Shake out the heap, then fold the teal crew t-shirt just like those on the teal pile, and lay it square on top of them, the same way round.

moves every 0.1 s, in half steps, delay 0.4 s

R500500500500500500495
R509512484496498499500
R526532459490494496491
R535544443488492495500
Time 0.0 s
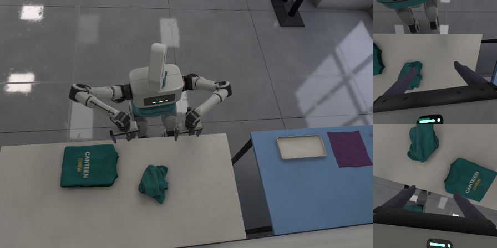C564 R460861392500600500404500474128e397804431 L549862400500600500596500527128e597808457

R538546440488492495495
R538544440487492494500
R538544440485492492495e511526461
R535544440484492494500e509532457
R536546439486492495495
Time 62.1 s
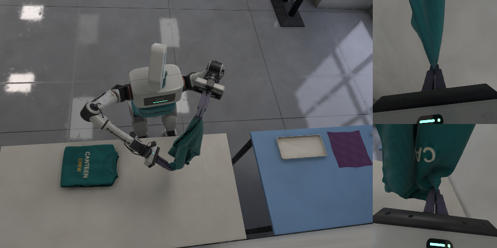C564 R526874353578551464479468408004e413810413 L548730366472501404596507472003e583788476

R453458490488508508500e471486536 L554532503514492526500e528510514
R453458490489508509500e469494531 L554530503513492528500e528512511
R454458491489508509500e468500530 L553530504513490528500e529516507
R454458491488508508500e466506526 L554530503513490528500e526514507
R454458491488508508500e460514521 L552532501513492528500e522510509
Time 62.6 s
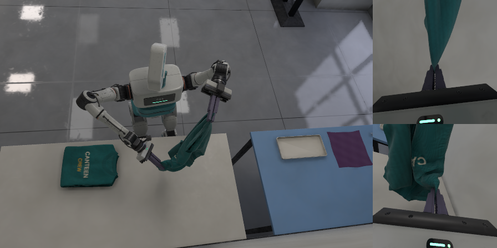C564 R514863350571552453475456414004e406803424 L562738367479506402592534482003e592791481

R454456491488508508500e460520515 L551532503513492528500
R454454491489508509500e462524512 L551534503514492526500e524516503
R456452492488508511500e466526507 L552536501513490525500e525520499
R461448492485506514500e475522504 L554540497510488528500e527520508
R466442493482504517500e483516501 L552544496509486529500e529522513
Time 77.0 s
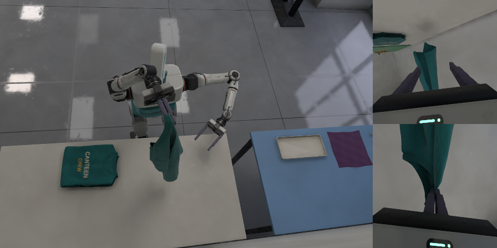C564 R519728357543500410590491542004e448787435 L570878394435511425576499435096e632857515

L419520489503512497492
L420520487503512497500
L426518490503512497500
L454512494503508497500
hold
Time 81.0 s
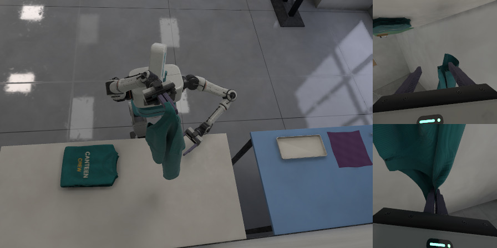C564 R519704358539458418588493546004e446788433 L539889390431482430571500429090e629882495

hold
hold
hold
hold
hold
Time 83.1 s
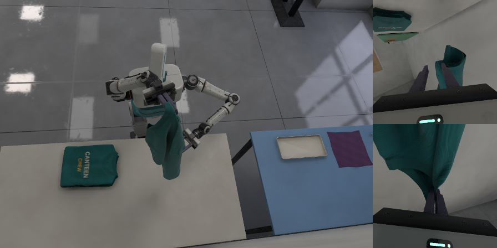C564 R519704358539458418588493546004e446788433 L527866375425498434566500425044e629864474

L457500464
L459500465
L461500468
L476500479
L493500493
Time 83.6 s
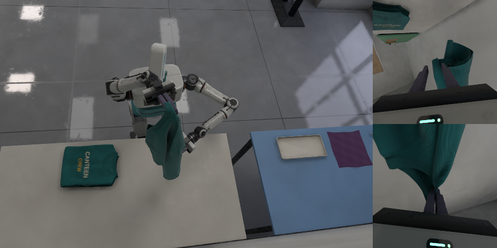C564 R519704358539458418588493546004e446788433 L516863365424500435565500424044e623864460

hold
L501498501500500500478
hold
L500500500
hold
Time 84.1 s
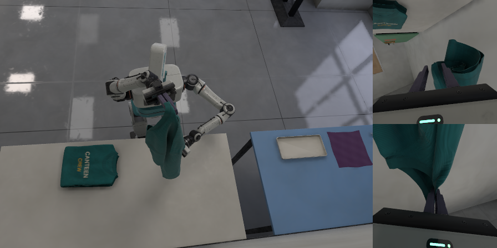C564 R519704358539458418588493546004e446788433 L511863361424500435565500424044e618866455

hold
hold
L500500500500500500490
L500500500500500500490
L500500500500500500494
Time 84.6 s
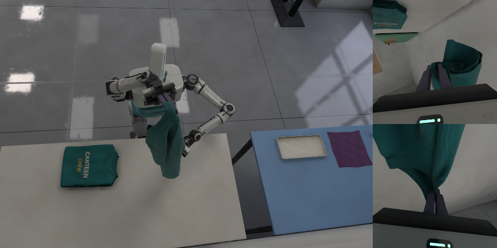C564 R519704358539458418588493546004e446788433 L511863361424500435565500424022e618866455

L500500500500500500494
L500500500500500500494
hold
hold
hold
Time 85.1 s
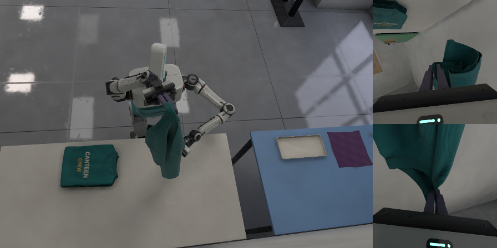C564 R519704358539458418588493546004e446788433 L511863360424500435565500424008e618866455

hold
hold
hold
hold
hold
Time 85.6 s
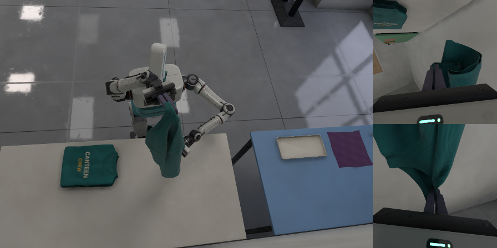C564 R519704358539458418588493546004e446788433 L511863360424500435565500424003e618866455

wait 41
R493512499507498495500e489498506 L536490508498494490500
R486526495515494492500 L573478515499488480500
R483530498519494490500 L587474519499488477500
R484530497519494490500 L582476520497488479500
R488528495518494492500 L574478516499488480500
R488526495517496493500 L569480513500490482500
R486526495515496495500 L564478512499492483500
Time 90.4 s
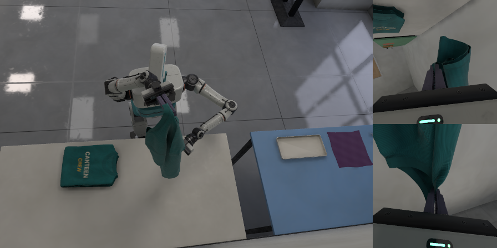C564 R517708357540462416587486548004e442788433 L522860363428506431569493428003e625853464

R484526497515496492500 L566478511499490483500
R484528494515496492500 L564478507498490482500
R484526494512498492500 L554480503499492483500
R484524494511498491500 L541480499499494486500e475446528
R485524492512500489500 L535480497498496487500e491478522
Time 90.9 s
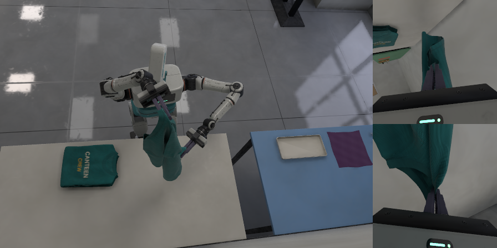C564 R513716356541474413583472548004e437789432 L542854367437517424573480435003e625827481

R487522494511500491500 L535484497498496487500e500494518
R487524494511500491500 L538482497496496486500e502500518
R480528493512500489500 L538476494496496486500e502500515
R478530491515500489500 L538474494498496485500e501498514
R477532490516502488500 L542474492498496482500e499494513
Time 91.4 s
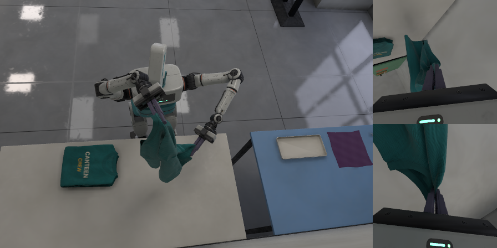C564 R509723354541481411579459545004e431790431 L554848367444524420573468440003e620815489

R474540490519502485500 L555468490497494479500e496492513
R468548488522502482500 L566460489494492476500e495490514
R464554486523500480500 L567458488496494475500e494488513
R464554486523500480500 L567456488496494475500e495492506
R467552486523502480500e467514497 L567456488494494473500e497498503
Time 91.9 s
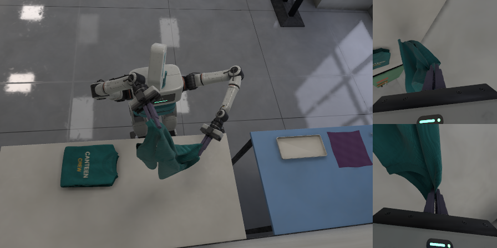C564 R503731352538488408575445538004e425792429 L566841366451529418569456443003e621814493

R468552488523502480500e469514499 L567456488494494473500e501502499
R468554490523500480500e467516495 L566454489494492473500e503504497
R468556488525502482500 L562452491494492473500e503504494
R470560489525506482500 L556450494496496475500e501504490
R474562493523510480500 L555446498497496473500e499502486
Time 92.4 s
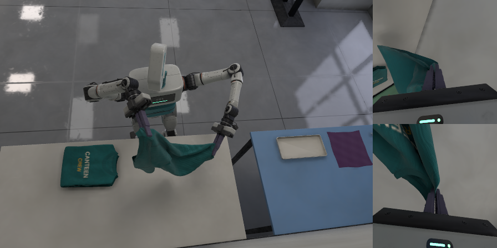C564 R494746348536501407563426524004e415796428 L585829363464536414559437449003e620813495

R478566494523512480500 L551442500499496472500e498498482
R477568493523512480500 L545440500497496473500e495496479
R477568493523512480500 L545442500497498473500e493496478
R478568494523512480500 L547442502499498472500e490492475
R480568495523512480500 L547440502499496472500
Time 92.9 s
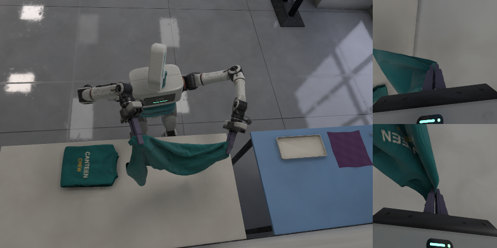C564 R486762345533515407548412503004e408800426 L601815361478540411543422454003e620814491

R478568494523510480500 L547440502497496473500
R477568493523510480500 L547438502496496472500
R479566497523512480500 L547438502497496470500
R479568497523512480500 L547438502499496472500
R481558497520510483500e484516499 L540446501499498477500
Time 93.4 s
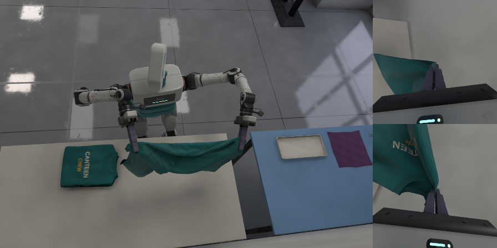C564 R480781343527529408530407479004e402805424 L614799362491543410523413456003e616810485

R490534496 L523470499498498487500
R497508500504502498500
hold
R501498501
hold
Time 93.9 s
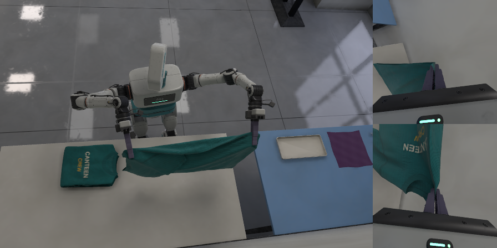C564 R475798342524542413511409459004e398810423 L625784362503543410502410457003e609805478

hold
hold
hold
hold
hold
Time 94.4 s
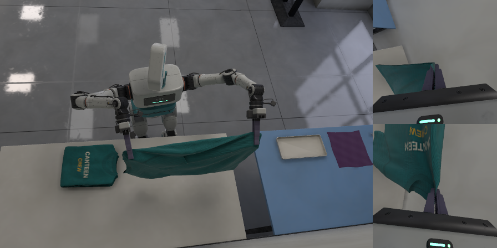C564 R475799342524543413511410459004e399810423 L626783362504542409502409458003e609805478

hold
hold
hold
hold
hold
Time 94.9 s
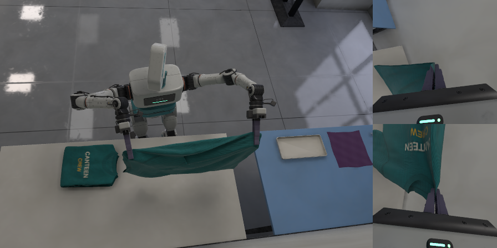C564 R475799342524543413511410459004e399810423 L626783362504542409502409458003e609805478

hold
hold
hold
hold
hold
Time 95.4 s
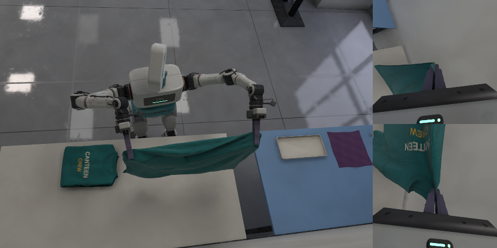C564 R475799342524543413511410459004e399810423 L626783362504542409502409458003e609805478

hold
R505510461494500497500 L507524471496496499500
R509522422491500498500 L513546444491492498500
R512528403491500498500 L516560428491490498500
R511526407490500496500e514518472 L513556431490488499500
R509524412488500495500e516516474 L512552436489488498500
R509522412487500496500e521518471 L512552436489490498500
R509524409489502498500e525520469 L513556434490490499500
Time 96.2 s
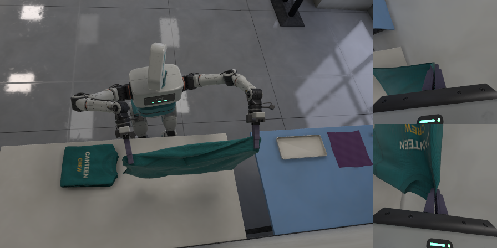C564 R476802331525540412511408462004e401813418 L628790354508539408502408462003e611808476

R509526409490502496500e529522467 L513556434491490498500
R511524410490500496500e532524467 L512554436491488498500e489522455
R511522410490500496500e538524467 L512554436489488498500e490530451
R511522410487500496500e544524467 L515554435489488498500e486532447
R511524410487500496500e549528466 L515554435490490499500e480536442
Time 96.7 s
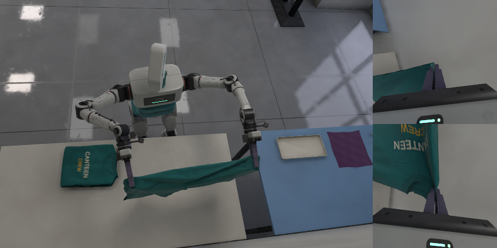C564 R479809306525530408508405471004e408818409 L631806336518530406505405471003e611812468

R508524410489500498500e558530466 L512552436490490499500e474540439
R508520416490502496500e563530468 L514550440490488499500e467538441
R506510449493502496500e543520482 L508530464e478524462
L504508490497498497500
R497494503
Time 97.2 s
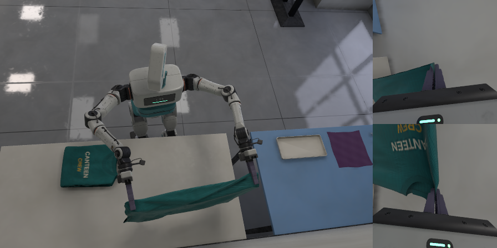C564 R482816281526521406506402480004e421825400 L635821318528521406506402480003e606822452

hold
hold
hold
R500498500
hold
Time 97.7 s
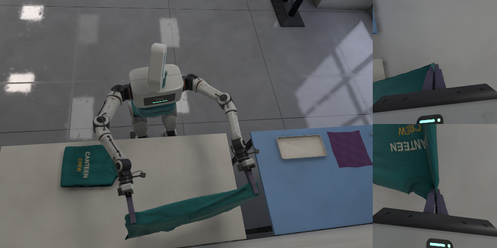C564 R483818272526517405504401484004e427828398 L636826311532517407505401484003e604825448

hold
hold
hold
hold
hold
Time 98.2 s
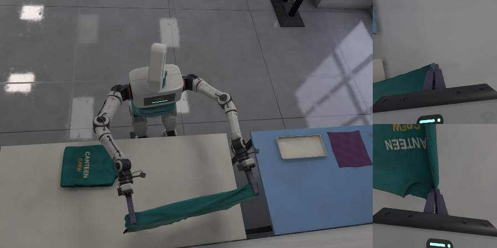C564 R483819272526517405504401484004e427828397 L637826311532517407505401484003e604825448

hold
R499498499
hold
hold
hold
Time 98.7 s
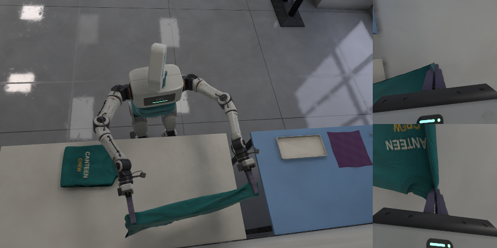C564 R483819272526517405504401484004e427828397 L637826311532517407505401484003e604825448

hold
hold
hold
hold
hold
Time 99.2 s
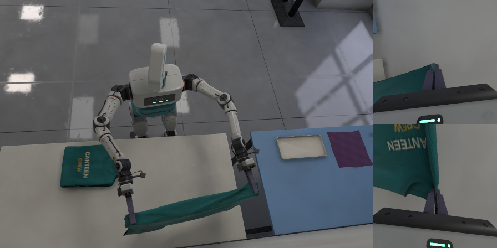C564 R483818272526517405504401484004e427828397 L637826311532517407505401484003e604825448

hold
hold
hold
hold
hold
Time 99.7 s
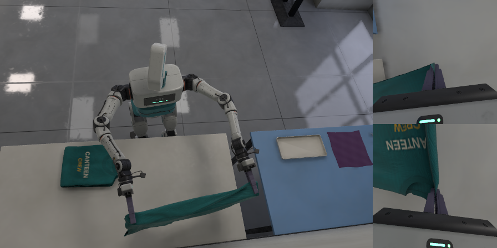C564 R483818272526517405504401484004e427828397 L637826311532517407505401484003e604825448

hold
hold
hold
hold
hold
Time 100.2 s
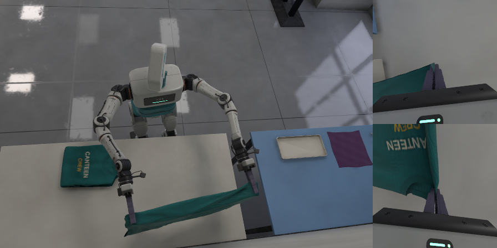C564 R483818272526517405504401484004e427828397 L637826311532517407505401484003e604825448

hold
hold
hold
hold
R497518521504500501500 L500520518503500503500e522502520
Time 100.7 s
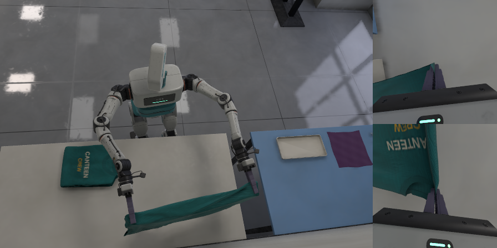C564 R483818272526517405504401484004e427828397 L636826311532517407505401484003e604825448

R494536543507500501500 L498540536507500504500e539500538
R491540551509500502500 L497544545509502502500e545504546
R493540550509500502500 L497544545509502502500e545512543
R494542551509498502500 L498546544510502504500e539514540
R493542550509498502500 L497546543510502504500e532510539
R491542549511500502500 L495544544509502502500e529506540
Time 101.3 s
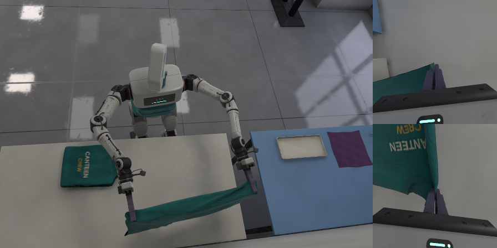C564 R482824278526520405505402480004e419827400 L636832316532521408507402480003e610826455

R493542550511500502500 L498546544509500502500
R496544550510500504500 L498546544510502504500
R494546548509500502500 L495546544510502504500
R491548549511500502500 L495546544510502504500e524524533
R491550549514500502500 L494548546513502504500
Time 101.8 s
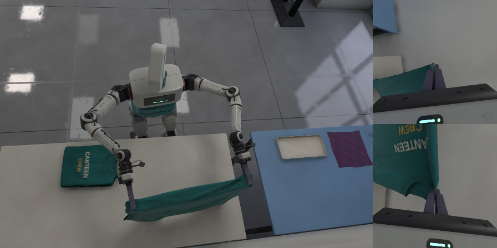C564 R480835292526529408508404472004e407829404 L635845328530529409509404472003e620829466

R494550548514502502500e478502512 L495548547516502503500
R494552548514502502500e481500512 L493546547516502503500
R493554547514500502500e482504511 L491548549516502503500
R493556547514500502500 L494548548516504503500
R495554547514500502500 L494546548514504505500
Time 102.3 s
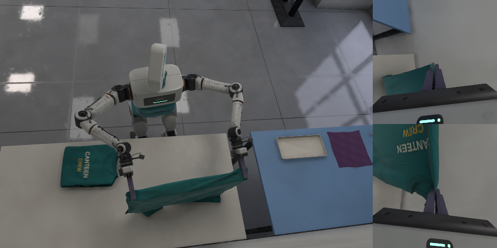C564 R478848305525539411510408462004e399831407 L634858341527540412511408462003e626833475

R493554547514500502500 L494546548514502505500
R493552547514502502500 L493546547516502503500
R494552548514502502500 L493546547516502503500
R494554548514500502500 L494548548516502503500
R494554548514500502500 L493548550517502505500
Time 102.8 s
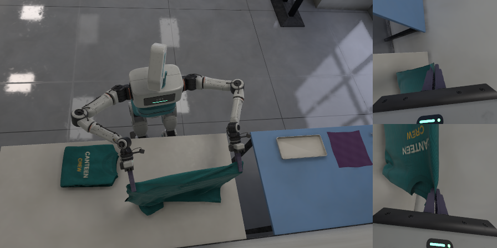C564 R477863319524550417512414451004e394834410 L632871354523552418514415449003e629836485

R491554549514500502500e489504509 L493546550514504505500
R491554549514500502500 L494546548514504505500
R494552548514500502500 L494548548516502503500e504508525
R494554548516502503500 L491548549516502503500
R494552548516500503500 L491546549516502503500
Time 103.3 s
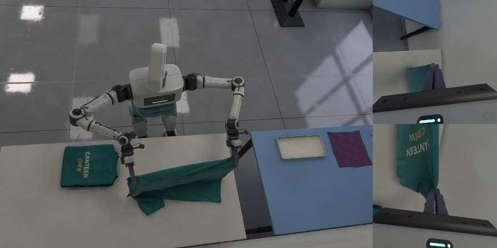C564 R475878332522561424513421441004e390836412 L629883368519565426515424437003e632841492

R493552550513500504500 L494546551516502503500e506528524
R493552550513500504500 L494546551516502503500e504526522
R494554548514502502500 L493546550514504505500
R494554548514502502500 L494544548514504505500
R494552548514500502500 L494544548516502503500
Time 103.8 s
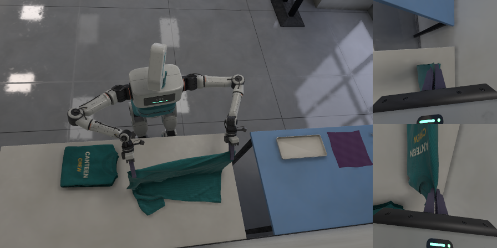C564 R473893345520571432515429431004e387839414 L627896381515575435516434427003e633846499

R493550550514500502500 L493544550516502503500
R491550551514500502500e495506503 L491542551516502503500
R491550551516502503500 L491538551517502505500
R493548553516504503500 L491534551519502503500
R493548553516504503500 L491532551519502503500
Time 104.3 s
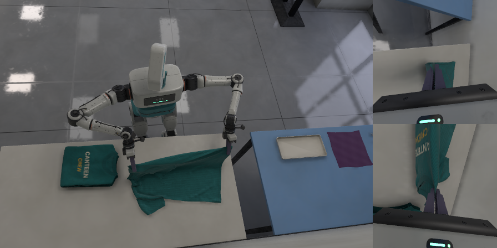C564 R471907359518579441516439423004e386843414 L625909395511584446516445418003e633851506

R493546553516502503500 L490530553519502503500
R492546554519502503500 L492528554520502502500
R492548554519504503500 L492528554521502503500
R492546554516504503500 L490528553520502505500
R492544554516504503500e511508491 L490528553519504503500
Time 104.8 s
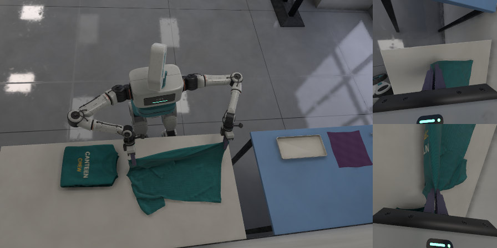C564 R469921373514587452515450415004e386846413 L623919410507592460516460410003e633854511

R493544556516504503500e509506490 L492526554519504503500
R493546556516502503500e509512490 L492526554519502503500
R492546554517502502500e510514492 L492528554520502502500
R493542550517504502500e507516493 L490526550519502503500
R496526531 L495516530511500502500
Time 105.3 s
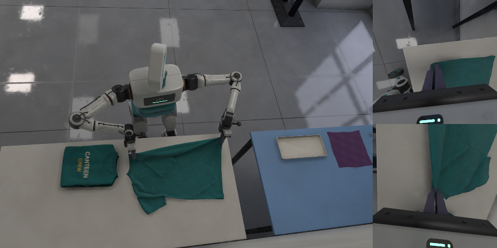C564 R466933388510593465514464408004e388849411 L620927425503597477514477404003e633856514

L499504510504500501500
R499500501501500501500
hold
hold
hold
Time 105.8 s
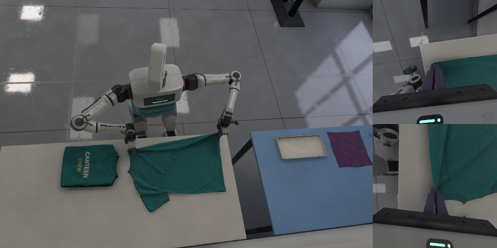C564 R465943400508597476512475404004e389852410 L618932436501600491514491401003e632857515

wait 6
R500502503500500500511
R502502504500500500526
R502500507
R502496507501500501533
R502484510506500503500
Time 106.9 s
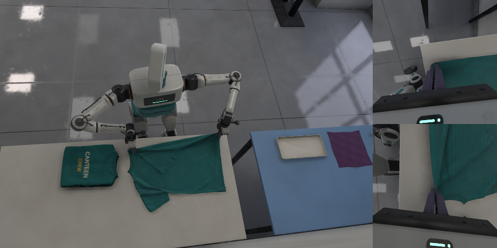C564 R465943400507597476512476404004e390852409 L618932436501600491513491401003e632857515

R501470514511500502508
R501464517514500502500
R501464514513500504503
R503464508513500504500
R506462503513500504504
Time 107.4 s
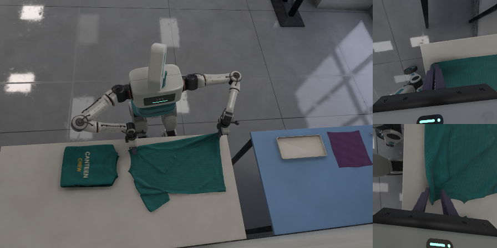C564 R465940403506598481513480403045e390850409 L618932436501600491513491401003e632857515

R507460501512500505500
R509460502512500505503e514470494
R507460504513500504500
R507462501510500504500
R504476501506500503500
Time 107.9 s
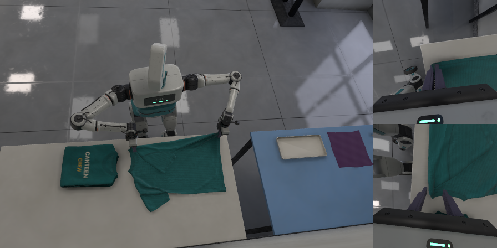C564 R466929405502600492513492401052e391844409 L618932436501600491513491401003e632857515

hold
hold
hold
hold
hold
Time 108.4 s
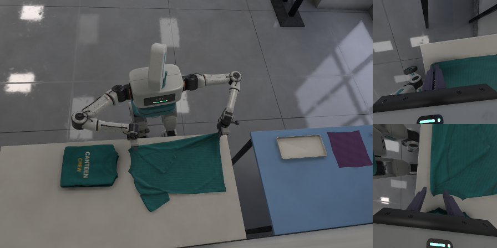C564 R468921406500600500513500401055e394840408 L618932436501600491513491401003e632857515

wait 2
R506502500500514500500 L499502489514500502500
R511502497500528500500 L497502479527500503500
R512504492500534500500 L497500473530502503500
R511504494500534500500 L499500475530502503500
R512502495500534500500 L499498475530500503500
R512504495501532499500 L499500475530500503500
R512506495501532499500 L499510475529500504500
